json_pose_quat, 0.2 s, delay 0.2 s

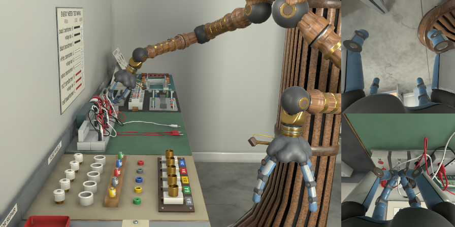R 790 -406 96, 50 -1 -86, 61 72 34, 9, tips 0 -13 177, 13 0 177, 2 15 177, -15 -2 177. L 158 597 51, 0 0 -100, 45 -89 0, 195, tips 0 110 179, 110 0 179, 0 -110 179, -110 0 179. Base. Camera 550 1700 576, -3 -97 -25, -100 3 3
{"right": {"position": [0.790, -0.406, 0.096], "rotation": [0.244, 0.363, 0.895, 0.091], "gripper": 0.009, "thumb": [0.000, -0.013, 0.177], "index": [0.013, 0.000, 0.177], "middle": [0.002, 0.015, 0.177], "ring": [-0.015, -0.002, 0.177]}, "left": {"position": [0.158, 0.597, 0.051], "rotation": [0.001, 0.973, 0.231, 0.001], "gripper": 0.195, "thumb": [0.000, 0.110, 0.179], "index": [0.110, 0.000, 0.179], "middle": [0.000, -0.110, 0.179], "ring": [-0.110, 0.000, 0.179]}, "base": [0.000, 0.000, 0.000]}

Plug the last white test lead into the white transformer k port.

{"right": {"position": [0.794, -0.402, 0.091], "rotation": [0.234, 0.366, 0.895, 0.099], "gripper": 0.000, "thumb": [0.000, 0.002, 0.167], "index": [-0.011, 0.000, 0.160], "middle": [0.000, -0.011, 0.160], "ring": [0.010, 0.000, 0.161]}}
